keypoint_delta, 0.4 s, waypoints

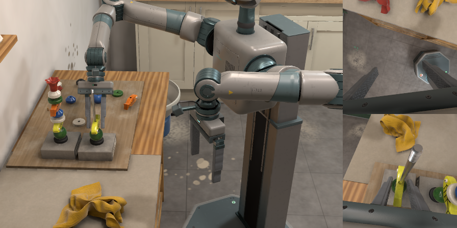R -287 1024 1578, 0 85 -53, -100 0 1, 42. L 96 870 1138, 0 100 0, -38 0 92, 128. Base. Camera 2018, 0 52 85, 100 0 0

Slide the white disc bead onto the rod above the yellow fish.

R498455559497499499497499502 L500500500500500500500500500 B500500500
